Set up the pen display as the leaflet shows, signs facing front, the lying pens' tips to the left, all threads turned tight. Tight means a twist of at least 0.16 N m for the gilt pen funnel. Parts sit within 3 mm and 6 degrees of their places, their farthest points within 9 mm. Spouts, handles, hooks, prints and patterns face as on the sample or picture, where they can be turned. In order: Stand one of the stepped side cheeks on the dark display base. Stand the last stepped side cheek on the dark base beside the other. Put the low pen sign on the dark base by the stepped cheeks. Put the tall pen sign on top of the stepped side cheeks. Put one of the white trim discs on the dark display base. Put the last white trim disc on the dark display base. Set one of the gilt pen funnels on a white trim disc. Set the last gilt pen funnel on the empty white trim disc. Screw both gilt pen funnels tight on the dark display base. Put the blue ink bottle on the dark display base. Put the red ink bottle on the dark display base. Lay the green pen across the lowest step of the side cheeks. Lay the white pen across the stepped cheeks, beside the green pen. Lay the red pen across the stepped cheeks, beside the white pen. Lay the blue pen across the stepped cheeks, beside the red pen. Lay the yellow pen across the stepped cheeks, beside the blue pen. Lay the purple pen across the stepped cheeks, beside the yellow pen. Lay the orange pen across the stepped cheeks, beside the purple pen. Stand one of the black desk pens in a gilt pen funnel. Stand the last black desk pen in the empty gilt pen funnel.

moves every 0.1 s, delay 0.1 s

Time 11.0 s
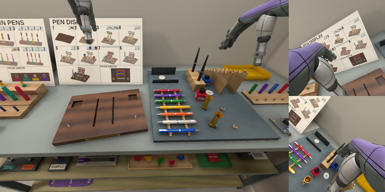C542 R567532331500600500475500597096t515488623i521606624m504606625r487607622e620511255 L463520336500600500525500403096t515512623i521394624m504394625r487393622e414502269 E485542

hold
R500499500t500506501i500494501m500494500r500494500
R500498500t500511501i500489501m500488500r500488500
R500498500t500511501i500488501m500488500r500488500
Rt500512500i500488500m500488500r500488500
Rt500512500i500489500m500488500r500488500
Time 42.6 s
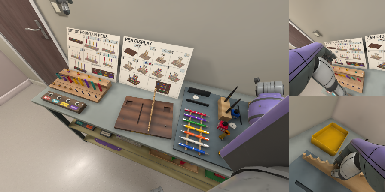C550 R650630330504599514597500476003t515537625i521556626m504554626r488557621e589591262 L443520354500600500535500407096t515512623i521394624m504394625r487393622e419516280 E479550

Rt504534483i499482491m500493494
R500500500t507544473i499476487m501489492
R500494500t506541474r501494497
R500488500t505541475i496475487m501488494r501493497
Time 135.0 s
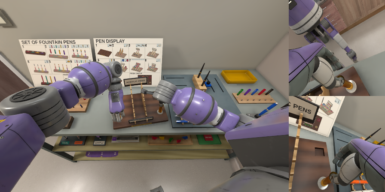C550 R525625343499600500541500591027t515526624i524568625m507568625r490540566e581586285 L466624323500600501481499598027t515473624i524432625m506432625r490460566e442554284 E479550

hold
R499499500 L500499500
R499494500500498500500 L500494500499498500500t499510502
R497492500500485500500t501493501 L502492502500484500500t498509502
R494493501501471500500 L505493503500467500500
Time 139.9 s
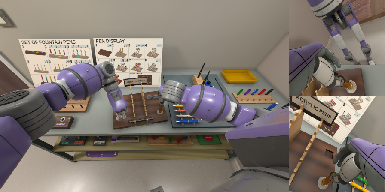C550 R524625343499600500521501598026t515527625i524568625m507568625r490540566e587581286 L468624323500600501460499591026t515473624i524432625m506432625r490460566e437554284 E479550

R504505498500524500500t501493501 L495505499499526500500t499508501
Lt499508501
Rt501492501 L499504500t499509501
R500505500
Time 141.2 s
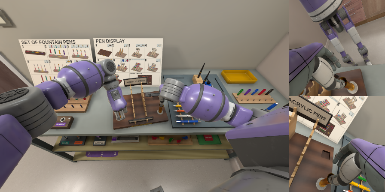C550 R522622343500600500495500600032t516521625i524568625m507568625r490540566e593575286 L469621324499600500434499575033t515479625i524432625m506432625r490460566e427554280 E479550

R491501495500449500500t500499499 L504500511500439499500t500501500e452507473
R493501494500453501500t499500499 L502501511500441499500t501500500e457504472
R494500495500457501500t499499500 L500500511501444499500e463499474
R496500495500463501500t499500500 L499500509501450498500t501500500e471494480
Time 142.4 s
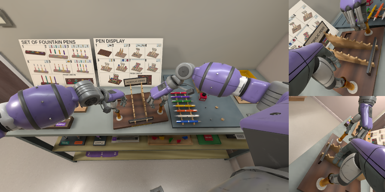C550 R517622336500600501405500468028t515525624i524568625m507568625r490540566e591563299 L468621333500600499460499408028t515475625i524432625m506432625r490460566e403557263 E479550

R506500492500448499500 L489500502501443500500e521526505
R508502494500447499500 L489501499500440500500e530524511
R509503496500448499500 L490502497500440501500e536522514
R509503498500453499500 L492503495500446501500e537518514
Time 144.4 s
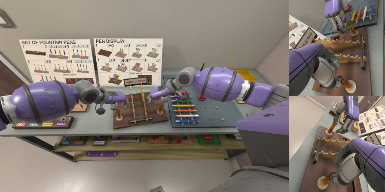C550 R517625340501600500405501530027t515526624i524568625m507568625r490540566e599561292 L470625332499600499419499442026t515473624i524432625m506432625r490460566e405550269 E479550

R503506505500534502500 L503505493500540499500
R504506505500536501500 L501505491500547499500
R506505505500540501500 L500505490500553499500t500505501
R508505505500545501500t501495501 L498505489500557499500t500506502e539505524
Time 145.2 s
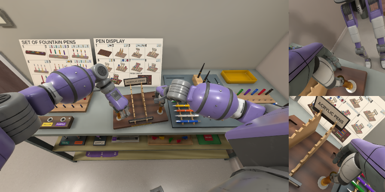C550 R522625344500600499495501600026t515527624i524568625m507568625r490540566e590579285 L469624324500600501434499575027t515473624i524432625m506432625r490460566e433553283 E479550

R507505498500540500500t501493501 L492504497499545500500e535499509
R504505498500524500500 L495504499499527499500
Rt501493502 L498504500t499508501
R500504499501502499500t501493502 L499504500499502500500t499509501
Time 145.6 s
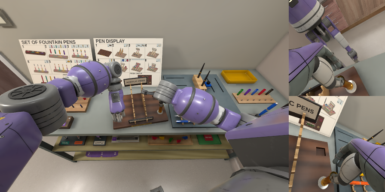C550 R525625343499600500541501591027t515526624i524568625m507568625r490540566e582586285 L467624323500600501481499598027t515473624i524432625m506432625r490460566e442553285 E479550

Rt501493502
Rt501492501
L500503501
R500500500 L500499501t500509502
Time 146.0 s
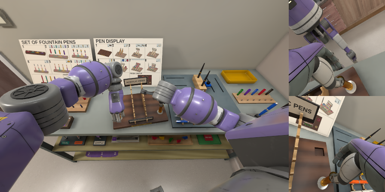C550 R525625343500600500541500591027t515526624i524568625m507568625r490540566e581586285 L466624323499600500481500598027t515474624i524432625m506432625r490460566e442553285 E479550

R499495500500498500500t500491501 L500494501500498499500
R496492501500485501500 L503492502500483499500
R493492501500471501500 L506493503500466499500
R491496500501458500500t500495501 L508496505500451500500t500506500
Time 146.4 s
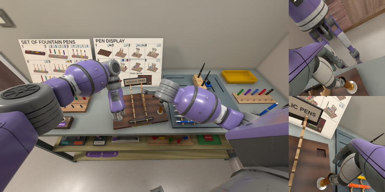C550 R524622343500600499521501598033t515521625i524568625m507568625r490540566e586582285 L468622323499600500458500591032t515478626i524432625m506432625r490460566e436552283 E479550

R490500499501451500500t500498500 L508499508500443499500t500504500e456505482
R491501497500449500500t500499500 L506500510500439499500t500502500e451504477
R491501495499450500500t499500500 L504500511501439499500t500501500e452504473
R492501494500453500500 L502501511501441499500e456502472
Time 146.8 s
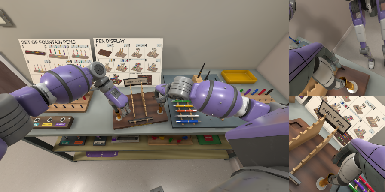C550 R520622342501600500450501587031t516522625i524568625m507568625r490540566e598568287 L471622327498600500404498528032t515478625i524432625m506432625r490460566e417554275 E479550

R494501495500458501500t499500500 L500500511501445498500t500500499e463497476
R496501495500463501500t500501500 L499500509501450498500e471492482
R497500495500465501500t500501500 L498499508501455498500t500500499e479487487
R498500494500465500500t500502499 L497499507501462498500t500498500e486486493
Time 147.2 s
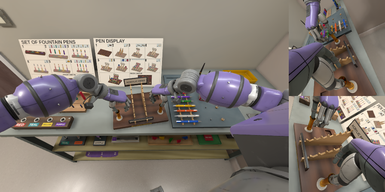C550 R518622340500600500411500547030t515523625i524568625m507568625r490540566e601561290 L470622331499600500410499457031t515478624i524432625m506432625r490460566e405551267 E479550

R499501494500465500500t500502499 L497500505500467499500t500497500e492491496
R499502493499463500500 L497501504500469500500
R500500493500460500500t500501500 L496500504500468500500
R501501491500454500500 L494501503500462500500
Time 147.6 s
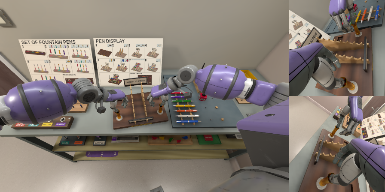C550 R517622337500600500400500494028t515525624i524568625m507568625r490540566e596561295 L469622333499600499440499420029t515475624i524432625m506432625r490460566e402550265 E479550

R502501491500450500500 L492500504500456500500
R504500491500448499500 L490500504501449500500
R506500492500448499500 L489501502501443500500e520527504
R508502494500448499500 L489502499501440500500e528524511
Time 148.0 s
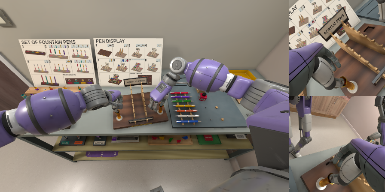C550 R519622333499600500430500429028t515525624i524568625m507568625r490540566e584564303 L465622334500600499506499400028t515475624i524432625m506432625r490460566e406560264 E479550

R509503496500447499500 L489502497500439500500e535522514
R509503498500453498500 L491503495500446501500e536519514
R507504499500462498500 L494504494500456501500e532515511
R504509499500477499500 L497509495499472501500
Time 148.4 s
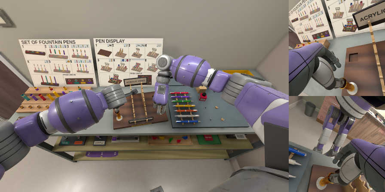C550 R522623332499600499490499400028t515525624i524568625m507568625r490540566e573564309 L461623332501600501574500433028t515475624i524432625m506432625r490460566e420568269 E479550

R501511500501494499500 L499512498499492501500
R498509500501514500500 L502510501499516501500
R495507500500530500500 L505506504499535500500
R492506502499543500500 L507506505499549500500t501501501e468485489
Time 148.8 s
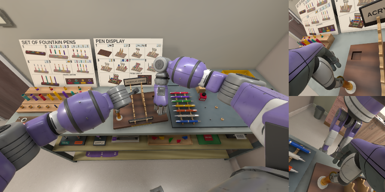C550 R521625333499600501477501403026t515527624i524568625m507568625r490540566e574565308 L462625333501600500564500423027t514474624i524432625m506432625r490460566e418568268 E479550

R491506504499551500500t500498501 L509505504500558501500e465480488
R492506506499553500500 L510505502500561501500t502502501e468477489
R493506507499555501500t499497501 L511506500500562500500e474475493
R495506509499554501500 L510506497500556499500e483473499
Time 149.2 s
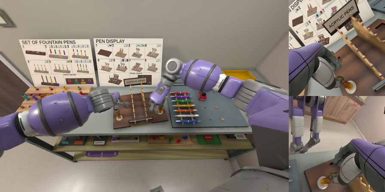C550 R518625335501600501412501452027t515526624i524568625m507568625r490540566e586566301 L467625334500600500474499403027t514474624i524432625m506432625r490460566e405558265 E479550

R497506510499553502500 L508506496500550499500e492472506
R499506510499549502500 L506505496500542500500t502503501
R500506509499545502500t500497501 L504505496500536500500t502504501
R501506507499539502500 L502505497500531499500
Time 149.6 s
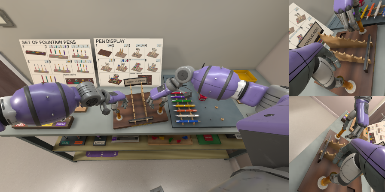C550 R517625339501600500401501511027t515526624i524568625m507568625r490540566e597563294 L470625333499600499429499430026t514473624i524432625m506432625r490460566e404546269 E479550

R502506506500536502500 L502505497500531499500
R503505506500534502500t500496501 L502505495500534499500t501504501
R503505505500534502500 L502505493500539499500t500505501
R504505506500537501500 L502505491500547499500
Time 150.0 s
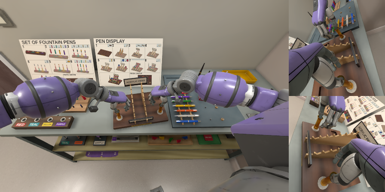C550 R518625341501600500418500558027t514526624i524568625m507568625r490540566e600564289 L471625331499600500404499471026t516473624i524432625m506432625r490460566e408551270 E479550

R506505505500539501500 L500505489500553499500
R508505505500545501500t501495501e491524489 L498505489500558499500e540507523
R509505504500550501500e483530490 L496505489500560499500t500506502e547501526
R510505503501554501500t501494502e475536491 L493505490499563499500t500507502e553499525
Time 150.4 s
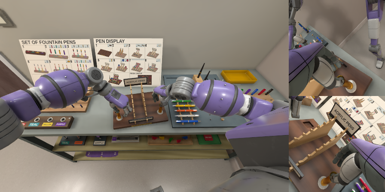C550 R521625343501600499468501595026t515527624i524568625m507568625r490540566e596573286 L470625326499600501413499549026t516473624i524432625m506432625r490460566e423554278 E479550

R510505501501553501500e468536493 L491505492499561500500e554499520
R509505499501547501500e467531496 L491505494499554500500t499507501e547502513
R508505498500539500500t501493501 L492505496499545500500t499508501e536502508
R504505498500524500500 L494505498499527500500e521502504
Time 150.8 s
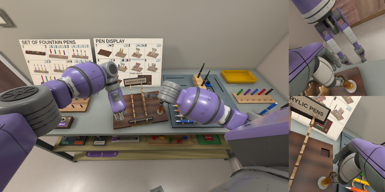C550 R525625343499600499533501594026t515527625i524568625m507568625r490540566e583585285 L467625323500600501472499596027t515474625i524432625m506432625r490460566e440553285 E479550

R501505499t501493501 L497505500499511500500t499508501e510502502
hold
Rt501492501
R500504500 L500504501
R500499500 L500499501t500509501
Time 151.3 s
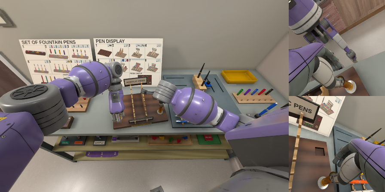C550 R525625343500600499541501591027t515526624i524568625m507568625r490540566e581586285 L466625323499600501481499598027t515474624i524432625m506432625r490460566e442553285 E479550

R499495500501498500500 L500494501499497499500
R496492500501486500500t500492501 L503492502500483499500
R494492501501471500500 L506493503500466500500
R491496500500458500500t500496500 L508497504500452500500
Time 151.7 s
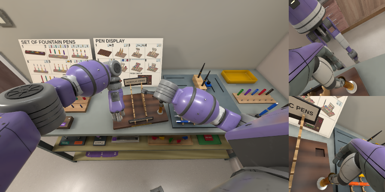C550 R524622343500600500527500596031t516522625i524568625m507568625r490540566e586582284 L467622323499600501465499594031t515478625i524432625m506432625r490460566e436553283 E479550

R490500499500452500500 L508500507500444499500t500503500e455506482
R490501497500449500500t499499500 L506500510501439499500e450504477
R491501496500449500500t499500500 L504500511500439499500t500501500e451504473
R493501495500452501500t499500500 L502500511501440498500t500501500e456502472
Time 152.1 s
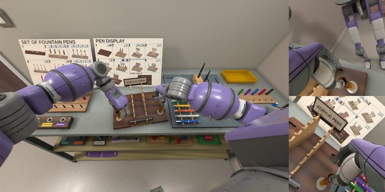C550 R520622342501600500459501591031t516522625i524568625m507568625r490540566e598569286 L470622326498600500408498540032t515479625i524432625m506432625r490460566e417554275 E479550

R494501494500457501500t499502499 L501501510501443498500t501500500e462498475
R496500495500462501500 L499499510501450498500t501500500e471491481
R497501495499465501500t500502499 L498500508501457498500t500498500e480489488
R498500495500466500500t500502500 L497499507501462499500t500497500
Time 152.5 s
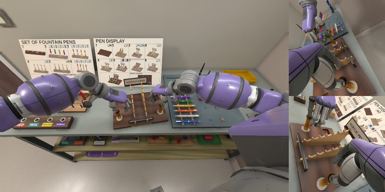C550 R518622340500600500414500552030t515523624i524568625m507568625r490540566e601561290 L471622330499600500407499464032t515478625i524432625m506432625r490460566e405551267 E479550

R498500494500466500500 L497500505500466499500
R498501493500463500500 L496501504500468499500t500498500
R499501492500459500500 L496501504500467499500
R501501491500454500500 L495501503500463500500
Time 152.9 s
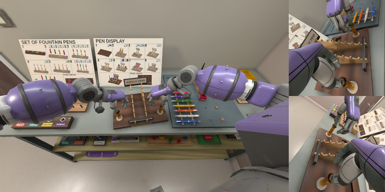C550 R517622338500600500400500502028t515525624i524568625m507568625r490540566e596562295 L469622333500600500435500424029t515475625i524432625m506432625r490460566e402550265 E479550

R503501491500449500500 L492501504500456500500
R505500491500448499500 L490500504501448500500
R506500492500448499500 L489500502501443500500e521526504
R508502494500447499500 L489501499500439500500e529524511
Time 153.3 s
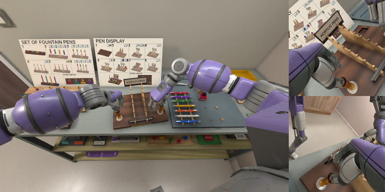C550 R519622334499600500424500435028t515525624i524568625m507568625r490540566e584565303 L466622334501600500497500400028t515475625i524432625m506432625r490460566e407561264 E479550

R509503496500449499500 L489502497500440501500e535522514
R509504497500454498500 L491504494500446501500e536520514
R507504499501461498500e479495513 L493504494500455501500e532515511
R504509499500477499500e487495508 L496509495499473501500
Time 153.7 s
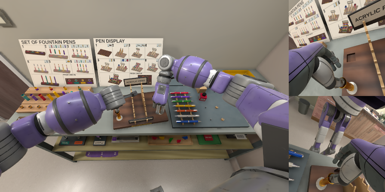C550 R522623332499600500484500401028t515525624i524568625m507568625r490540566e573564309 L461622333501600501570500429028t515475625i524432625m506432625r490460566e420569268 E479550

R501511500500494499500e495498503 L499512498499493501500
R498509500500514499500e504502497 L503509501499516501500
R494507500500530500500e514504492 L505507504499534501500
R492506502499543500500e522506487 L507506505499549500500
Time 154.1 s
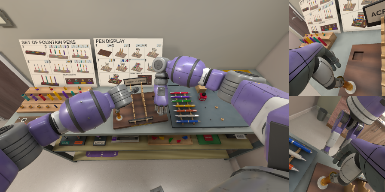C550 R522625333500600501484500401027t515526624i524568625m507568625r490540566e574564309 L462625333500600501570500429026t514473624i524432625m506432625r490460566e418568268 E479550

R491506504499551500500e527508482 L509506504499558500500t501502500
R492506506499554500500 L510506502500562500500
R493506507499553501500t500498501 L510505500500560500500e475475493
R495506509499554501500 L510505497500557500500t502503501e483471500
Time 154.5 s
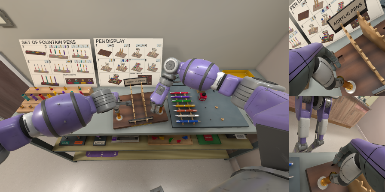C550 R518625334501600501424501436027t515526624i524568625m507568625r490540566e586565302 L466625334500600500496500400027t514473623i524432625m506432625r490460566e405559264 E479550

R497506510499553502500 L508505496500551500500
R499506509499549502500 L506505496500542499500
R500506508499545502500t500497501 L504505496500536499500t502504502
R501506507500540502500t500497502 L503505496500532499500t502505502
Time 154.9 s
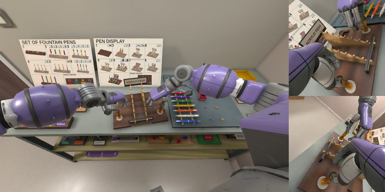C550 R517625338501600500400501503026t515527624i524568625m507568625r490540566e597562294 L469625333499600499434499425027t514473623i524432625m506432625r490460566e404548268 E479550

R502505507500537502500t500496502 L503505496501532500500
R503506506500535502500 L503505495501535499500
R503506505500534501500 L502505493500539499500t501505501
R504506505499536501500 L501505491499546499500
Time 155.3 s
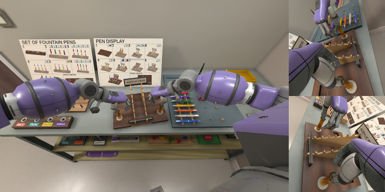C550 R518625341501600500415500552026t515527625i524568625m507568625r490540566e600562290 L471625331499600500407499464027t516473624i524432625m506432625r490460566e408552270 E479550

R506506506500540501500t501495501 L500505490499553499500t500506501
R508506505500546501500 L498505489500559499500e540506524
R509506504500550501500t501494500 L496505489500560499500t500507501e546500526
R510505503501553501500e476534493 L493505490499562500500e553498525
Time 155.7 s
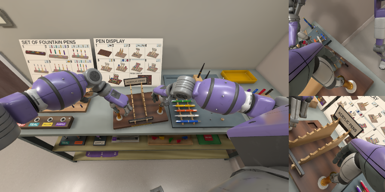C550 R521625343500600499468501595026t514527624i524568625m507568625r490540566e596572286 L470625326499600501413499550027t516473624i524432625m506432625r490460566e423554279 E479550

R510505501501553501500t501493501e470534495 L491505492499560500500t500507501
R509504500501547501500e468530497 L491505495499553500500
R508504498501540500500e470525498 L492504496499546500500t500508502
R504504498501524500500t501493501 L495504498499527500500e521504503
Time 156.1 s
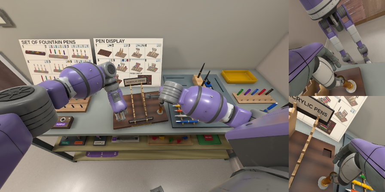C550 R524625343499600499528501596027t515526624i524568625m507568625r490540566e584584286 L467625323499600501466499594027t516473624i524432625m506432625r490460566e440552285 E479550

L498504500499510499500t499508502e511506500
Le506504499
Rt501492501 Lt499509501
Rt501492502 L500504500
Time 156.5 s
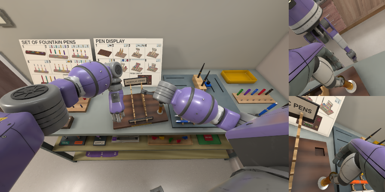C550 R525625343500600500541500591027t515526624i524568625m507568625r490540566e582585286 L466625323500600501481499598027t516473625i524432625m506432625r490460566e442553285 E479550

R500499499 L500499500
R499494499500498500500 L500494501499497500500t499509501
R496492501500486500500 L503493502499483500500
R494493501500471500500 L506493503500466499500
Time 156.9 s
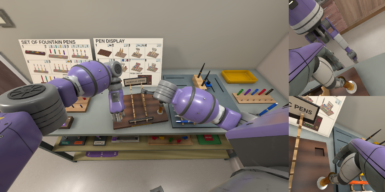C550 R525623343500600500533500594031t515522625i524568625m507568625r490540566e584583286 L467623323499600500472500596030t515477625i524432625m506432625r490460566e440553284 E479550

R491496500500458500500 L507497505501452499500t499506500
R490500499500451500500t500498500 L508499507500444499500t499504500e454505482
R490501497500448500500 L507500509500440499500t500502500e451505478
R491501495500449501500t499499499 L505500511500439499500t500501500e452505473
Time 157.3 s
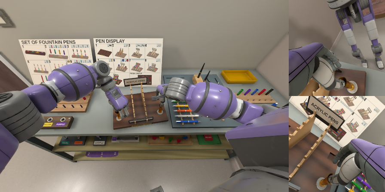C550 R521622343501600499466501594031t516522625i524568625m507568625r490540566e596571286 L470622325498600500413499549033t514479625i524432625m506432625r490460566e422554277 E479550

R492500495500454501500t499499499 L502500511501441499500e457502472
R495500495500459501500t499499499 L500500511501445498500t500499500e463497475
R496500495500462501500t499500500 L498500510501450498500e470492481
R497501495500465501500t500503500 L498500508501455498500t500499500
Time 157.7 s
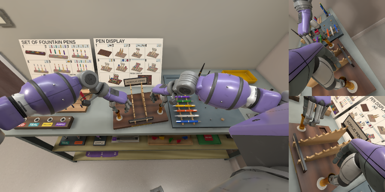C550 R518622340501600500418501557031t515522624i524568625m507568625r490540566e601561290 L471622330499600500404499472031t515477625i524432625m506432625r490460566e407553268 E479550

R497500494500466501500t500503500 L497499506501462499500t500498500
R498500494500466500500 L497499505500467499500
R499501493500464500500 L496501504500469499500t500498500
R500501492500460500500 L496501504500467499500
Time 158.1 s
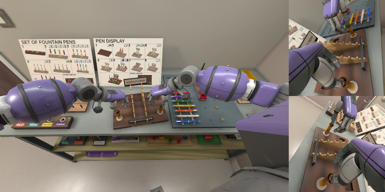C550 R517622337500600500400500503028t515525624i524568625m507568625r490540566e598560294 L469622332500600500434500425029t515476625i524432625m506432625r490460566e402550265 E479550

R501501491500454500500 L495501503500462500500
R502500491500449500500 L492500504500455500500
R504500491500448499500 L490500504500448500500
R506501492500447499500 L489500502501442500500e521526504
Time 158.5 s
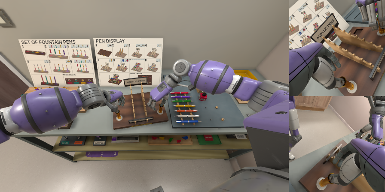C550 R518622334499600500418500443028t515525624i524568625m507568625r490540566e588564301 L466622333500600499486499401029t515475625i524432625m506432625r490460566e404559263 E479550

R508502494500447499500 L489502499501440501500e529524510
R509503496500448499500 L489503497500440501500e535522514
R509504497500453498500 L491504495500445501500e536520513
R508504498500462498500 L494504494500456501500e532515510
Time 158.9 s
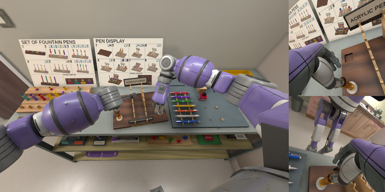C550 R522623332499600500484499401028t515525624i524568625m507568625r490540566e575564308 L461622332501600501570500429029t515475625i524432625m506432625r490460566e417568267 E479550

R505508499500476499500 L497508495499473501500
R501512500500494499500 L499512498499493501500
R497509500501514499500 L502509502500516501500
R495507500500530500500 L505507504499535500500t501500500
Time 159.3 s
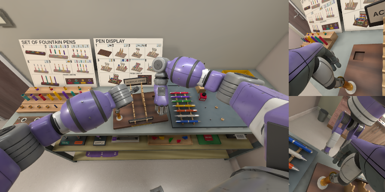C550 R521625332499600501483501401027t515526624i524568625m507568625r490540566e572565310 L462625333500600501570501428027t514474624i524432625m506432625r490460566e421570269 E479550

R493506502499543500500 L507506505499549500500e468486489
R492506504499550500500 L509506504499557501500e465480489
R492506506499553500500t500498501 L511506502500560501500t502501500e468478490
R493506508499555501500 L511506499500561500500e474475493
